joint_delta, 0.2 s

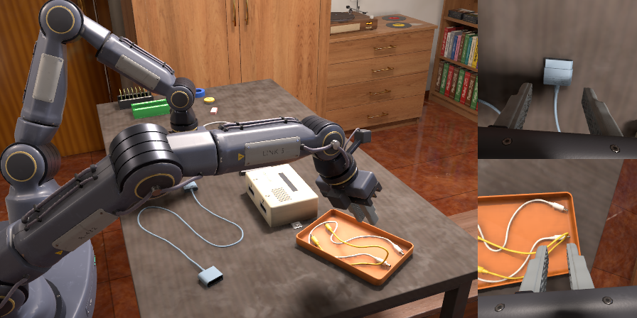R joints -6 55 7 47 -32 54 -17, 748 -157 124, 49 3 -87, 49 -84 24, 20. L joints -10 22 -11 106 -20 54 107, 434 237 57, 0 0 -100, 100 9 0, 56. Torso joints 493. Camera 353 -879 689, 17 86 -47, 98 -21 -4

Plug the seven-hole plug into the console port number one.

L503507499504499488500500
